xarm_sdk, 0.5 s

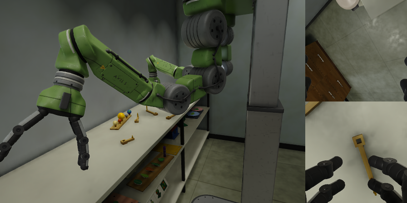R 538 -280 129, 1 -1 -100, 73 69 0, 34, tips 19 -26 147, 18 25 147, -18 24 147, -18 -25 147. L 293 675 246, 4 49 -87, -54 -72 -44, 126, tips 18 74 147, 18 -74 147, -18 -74 147, -18 74 147. Base. Camera -64 863 437, 46 -85 -25, -89 -46 -7
right.set_servo_cartesian([537.8, -280.4, 129.1, -180.0, 0.9, 133.5])
right.set_gripper_position(230)
right.move_thumb(18.6, -25.5, 146.6)
right.move_index(18.4, 24.6, 146.7)
right.move_middle(-18.4, 24.4, 146.6)
right.move_ring(-18.4, -24.5, 146.5)
left.set_servo_cartesian([292.8, 674.8, 246.2, -153.4, 13.8, -30.0])
left.set_gripper_position(850)
left.move_thumb(18.4, 74.0, 146.6)
left.move_index(18.4, -74.1, 146.5)
left.move_middle(-18.4, -74.1, 146.5)
left.move_ring(-18.4, 74.1, 146.5)
base.move(0.0, 0.0, 0.0)

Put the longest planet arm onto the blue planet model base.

right.set_servo_cartesian([531.4, -261.2, 91.9, -178.7, 9.6, 147.8])
right.set_gripper_position(249)
right.move_thumb(18.6, -26.8, 146.5)
right.move_index(18.4, 26.6, 146.5)
right.move_middle(-18.4, 26.0, 146.7)
right.move_ring(-18.4, -26.3, 146.5)
left.set_servo_cartesian([292.8, 675.0, 246.1, -153.4, 13.8, -30.0])
base.move(0.1, 0.0, 0.0)
